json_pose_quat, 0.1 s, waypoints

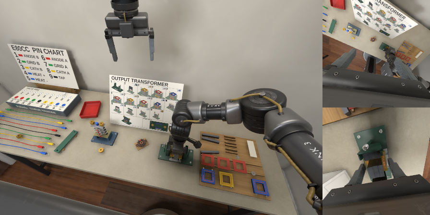R 454 2 51, -1 0 -100, -100 0 1, 65. L 539 195 499, 0 0 -100, 24 -97 0, 110. Base. Camera 128 16 735, 65 13 -74, 20 -98 0
{"right": {"position": [0.454, 0.002, 0.051], "rotation": [0.003, 0.708, -0.707, -0.002], "gripper": 0.065}, "left": {"position": [0.539, 0.195, 0.499], "rotation": [0.001, 0.993, 0.120, 0.000], "gripper": 0.110}, "base": [0.000, 0.000, 0.000]}

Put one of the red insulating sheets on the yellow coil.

{"right": {"position": [0.453, -0.025, 0.072], "rotation": [-0.001, 0.709, -0.706, 0.002]}, "left": {"position": [0.538, 0.194, 0.499], "rotation": [0.001, 0.993, 0.116, 0.001]}, "base": [0.001, 0.000, -0.001]}
